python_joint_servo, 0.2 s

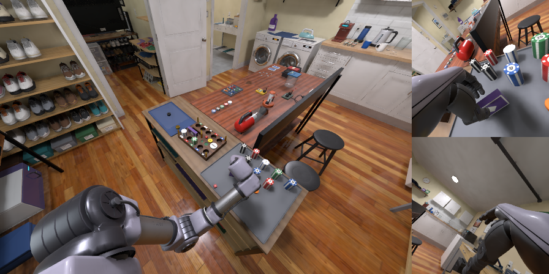R joints -52 32 129 -120 -32 141, 317 -250 189, 88 0 -47, 47 0 88, 96, tips 15 -12 123, 26 105 124, 5 106 125, -16 106 122, -40 102 103. L joints 17 -9 97 -33 -85 38, 537 289 80, 0 0 -100, -73 -68 0, 30, tips 15 -25 124, 22 -69 125, 5 -69 125, -11 -40 66, -27 -38 59. Torso joints 547. Base. Head 59 48. Camera 200 68 759, 34 57 -74, 86 -51 0
right.servo_j([-0.906, 0.552, 2.253, -2.097, -0.559, 2.465])
right.gripper.move(0.096)
right.move_thumb(0.015, -0.012, 0.123)
right.move_index(0.026, 0.105, 0.124)
right.move_middle(0.005, 0.106, 0.125)
right.move_ring(-0.016, 0.106, 0.122)
right.move_little(-0.040, 0.102, 0.103)
left.servo_j([0.296, -0.154, 1.698, -0.577, -1.486, 0.655])
left.gripper.move(0.030)
left.move_thumb(0.015, -0.025, 0.124)
left.move_index(0.022, -0.069, 0.125)
left.move_middle(0.005, -0.069, 0.125)
left.move_ring(-0.011, -0.040, 0.066)
left.move_little(-0.027, -0.038, 0.059)
torso.move(0.547)
base.move(0.000, 0.000, 0.000)
head.move(1.034, 0.841)

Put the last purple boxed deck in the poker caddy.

right.servo_j([-0.905, 0.550, 2.253, -2.098, -0.558, 2.466])
left.servo_j([0.285, -0.150, 1.682, -0.575, -1.462, 0.670])
left.move_ring(-0.012, -0.040, 0.066)
head.move(1.031, 0.841)
